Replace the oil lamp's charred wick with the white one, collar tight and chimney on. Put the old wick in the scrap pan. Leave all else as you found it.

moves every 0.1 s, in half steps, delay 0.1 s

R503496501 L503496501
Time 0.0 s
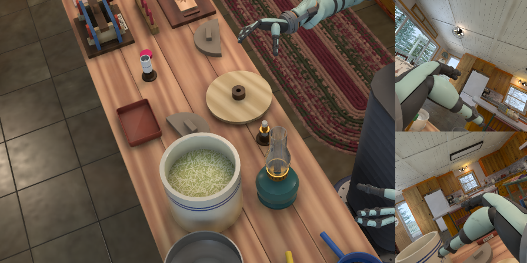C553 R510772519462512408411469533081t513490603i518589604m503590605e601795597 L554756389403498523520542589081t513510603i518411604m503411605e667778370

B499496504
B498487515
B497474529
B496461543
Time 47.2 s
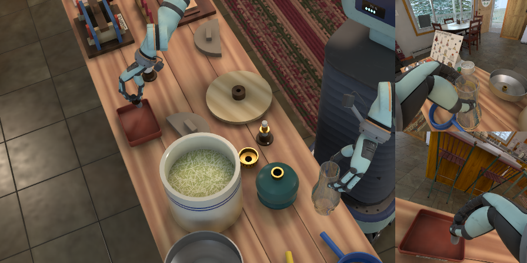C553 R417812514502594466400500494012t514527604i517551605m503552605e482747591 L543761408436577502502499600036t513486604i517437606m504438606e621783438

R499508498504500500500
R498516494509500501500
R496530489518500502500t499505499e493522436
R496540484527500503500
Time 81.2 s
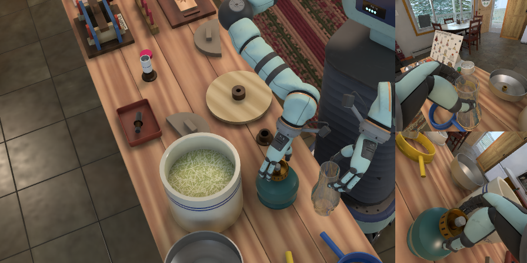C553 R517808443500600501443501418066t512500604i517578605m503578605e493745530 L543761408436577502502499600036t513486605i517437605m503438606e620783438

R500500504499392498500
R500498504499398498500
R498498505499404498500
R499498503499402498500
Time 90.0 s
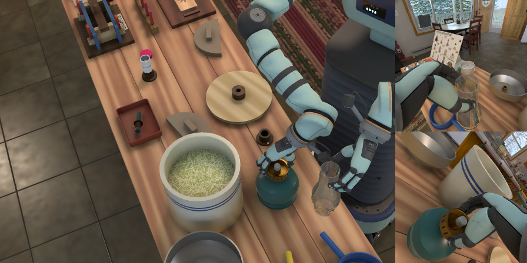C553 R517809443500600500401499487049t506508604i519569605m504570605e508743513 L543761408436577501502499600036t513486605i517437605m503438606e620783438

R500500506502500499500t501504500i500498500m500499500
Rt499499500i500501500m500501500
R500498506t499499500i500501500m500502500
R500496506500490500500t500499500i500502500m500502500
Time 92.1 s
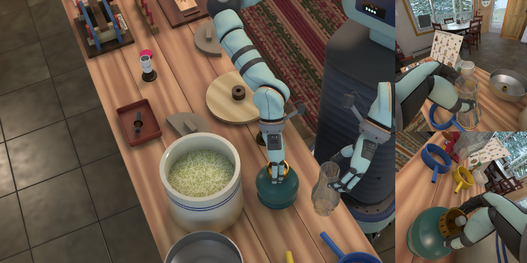C553 R517808443500600500496500400057t513505604i517574605m503575605e489746536 L543761408436577502502499600036t513486605i517437605m503438606e620783438

Rt500506500i500495500m500495500
Rt500501500i500495500m500495500
R500500504500502500500i500501500m500495500
R500500504500520500500t500509500i500495500m500498499
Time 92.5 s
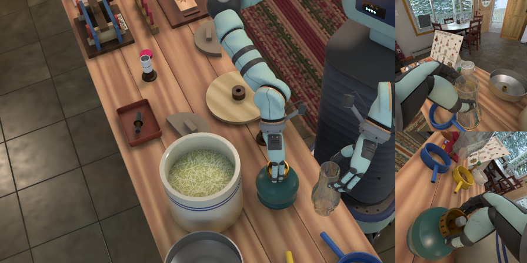C553 R517809443500600500495500400053t513506604i517572605m503571606e489746536 L543761408436577502502499600036t513486605i517437605m503438606e620783438

R502500506500542500500t501522498i500488499m500495499
R502500506500554500500t503532494i500480498m500492498e526504460
R501502504500558500500t506532493m500490498
R500504504500558500500t510532493i498479497m500488498
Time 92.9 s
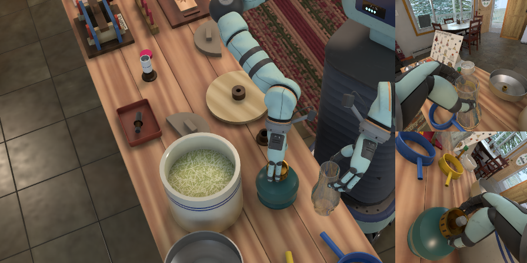C553 R517809443500600500459500409049t505509604i520570605m504571605e492746532 L543761408436577501502499600036t513486605i517437605m503438606e620783438

R500506504500558500500t513531493
R498506505500560500500t516531494
R498506507500560500500t518531493m499487498
R500506506500542500500
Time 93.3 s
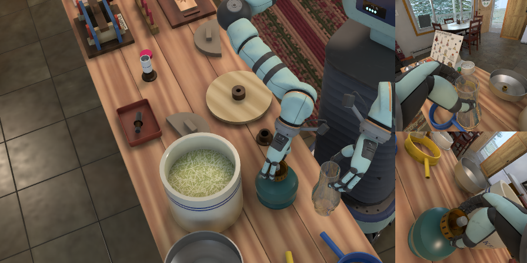C553 R517809443500600500425500433048t503510603i521570606m504572605e497746525 L543761408436577501502499600036t513486605i517437605m503438606e620783438

Rt520532493
Rt521532492i496480496
hold
R500498504500500500500t520533492m499488498
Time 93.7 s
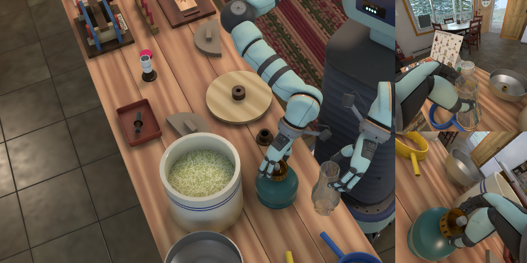C553 R517809443500600500421500438049t506509604i520570605m504571605e498746524 L543761408436577501502500600036t513486605i517437605m503438606e620783438

hold
R501500504
Rt512533491m500491498
R502498506500500500500
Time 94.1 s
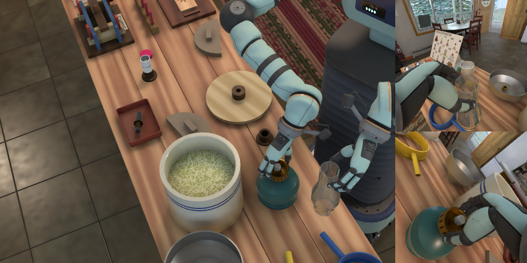C553 R517809444500600500422500437049t517508605i518571605m502569605e497746524 L543761408436577502502499600036t513486605i517437605m503438606e620783438

Rt507533492
hold
Rt502532492m501493499
hold
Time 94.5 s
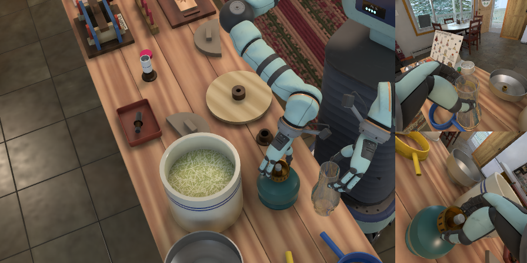C553 R517809444500600500422500437048t521509604i517571605m502568605e497746524 L543761408436577502502499600036t513486605i517437605m503438606e620783438

R502498506500500500500t500532493
Rt499532493
Rt498531493
Rt497531492m501492498
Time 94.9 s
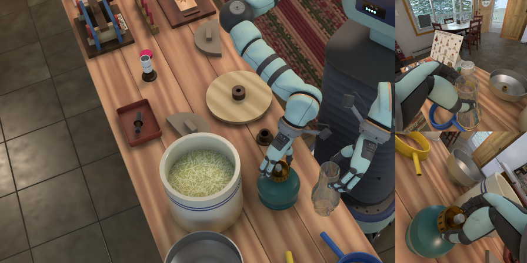C553 R517809444500600500422500437048t521509605i517572605m502568605e497746524 L543761408436577502502499600036t513486605i517437605m503438606e620783438

R500500504498502501500t498521497i500485499m501495499
R499504503498506501500t500505500i500497500m500499500
R501506502500510500500t501499500i500501500m500501500
R501506502t501499500i500502500m500502500
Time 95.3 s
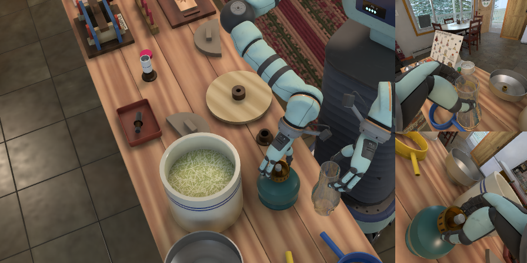C553 R517809444500600500420500440051t520508605i517573605m502569605e498746523 L543761408436577501502500600036t513486605i517437605m503438606e620783438

Rt501499500i500502500m500502500 L498496505
Rt501499500i500502500m500502500 L494494513
R500496504t499493499i500506500m500506500 L488490524
R500488506t496488499i500510500m501510500 L476486539
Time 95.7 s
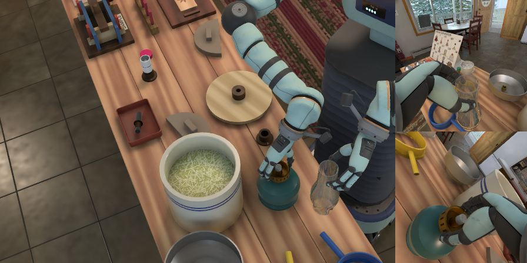C553 R517810443500600500419500441057t520505604i517576605m502572605e498746523 L542761410436577502502499600036t513486605i517437605m503438606e619782438

R500478506t494491500i500507500m501508500 L465484554
R498464511497502499500t494497500i501502500 L456488570
R495460521492506495500i501497500 L448492579498498501500
R487468545481512488500 L444498585
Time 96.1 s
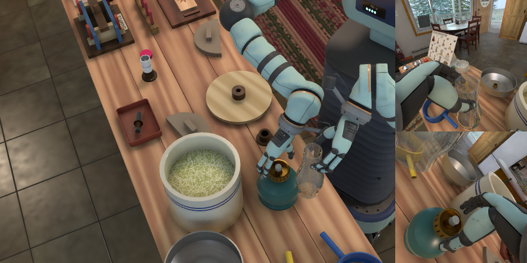C553 R517803445502600497418500443071t514497604i518581605m503580605e496743526 L532759423436577500501500600036t513486605i517437605m503438606e611778439

R479480570470518481500t499501500i500499500 L444506585
R470492592459524477500 L450512577
R468502604454528474500 L460516564500500500500
R470506603452528475500 L471518549
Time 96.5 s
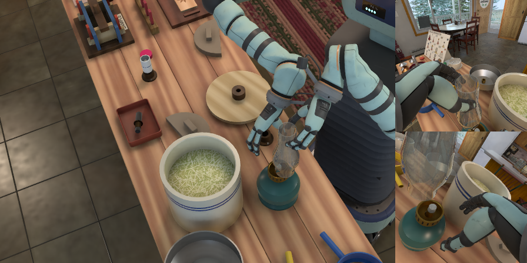C553 R511800462514593467409499458070t513498604i518581605m503580605e484746549 L521762439436577500500500600036t513486605i517437605m503438606e602777445

R477506592456524480500 L483516534e494516517
R485506568467518487500e496552581 L494512517e504510505
R490506542480512492500e506550549 L498508507e509510501
R495504521490506497500e506530515 L501506504
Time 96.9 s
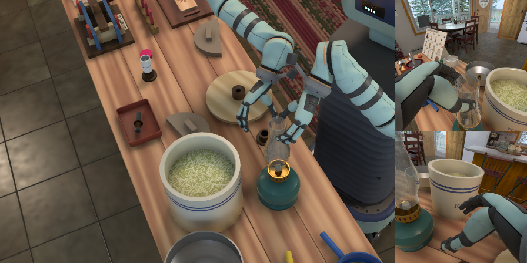C553 R508801476517580443404500471070t513498604i518581605m503580605e481755571 L518766443436576500500500600036t513486605i517437605m503438606e601777446

hold
L501498504500498500500
hold
L500496506500500500500
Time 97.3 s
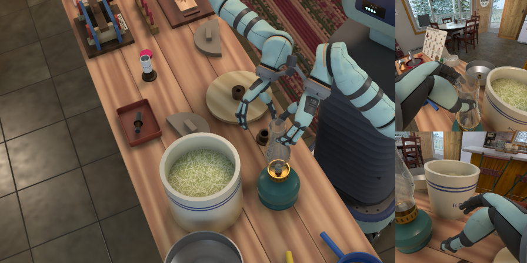C553 R508801476517579442404500472070t513498604i518581605m503580605e481756572 L518767443435576500499500600036t513486605i517437605m503438606e601777446

hold
hold
L505500502
L506504500
